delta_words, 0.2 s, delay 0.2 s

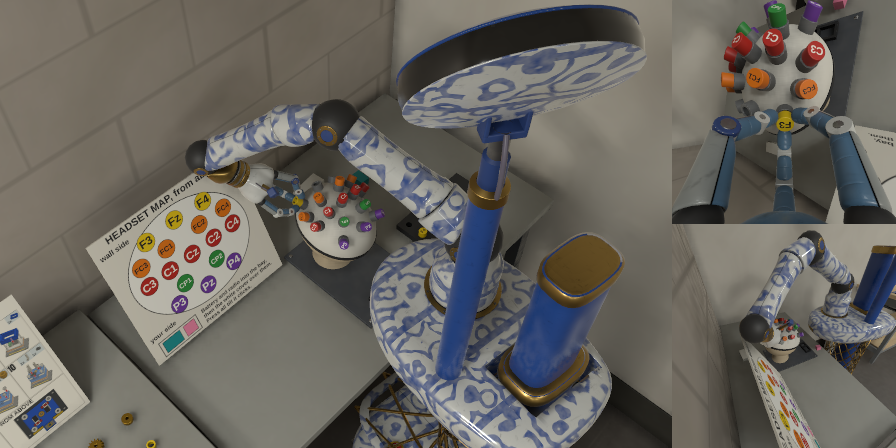R -104 1370 1138, 73 68 11, -65 73 -21, 19, tips 0 -17 146, 16 9 147, -15 9 146. Base. Camera 2331, -1 79 61, 100 1 0

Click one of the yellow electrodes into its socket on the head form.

R left 8 up 32 away 8 tipleft 3 open 6t500496500i502501499m498501499 B500500500
